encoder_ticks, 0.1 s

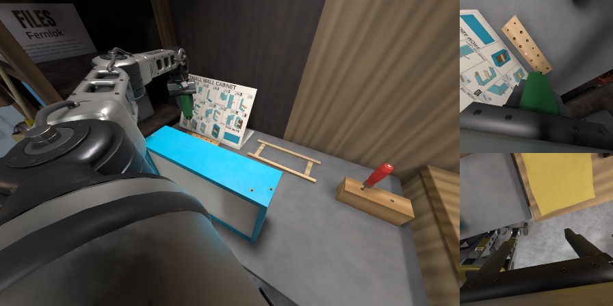R joints 107 74 -84 115 -76 109 29, 359 -329 338, 0 -1 -100, 26 -97 1, 110. L joints 95 76 -102 40 -84 84 -156, 366 699 197, 2 3 -100, -87 49 0, 42. Torso joints 466. Base. Head 50 44. Camera 93 63 543, 46 55 -70, 77 -64 0
3263,2885,1097,3353,1182,3283,2374,110,3125,2913,890,2504,1087,3006,277,42,466,0,0,2048,2616,2549

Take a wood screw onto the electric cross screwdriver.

3263,2885,1097,3353,1182,3282,2373,110,3125,2899,891,2480,1090,3014,267,31,466,0,0,2048,2616,2549
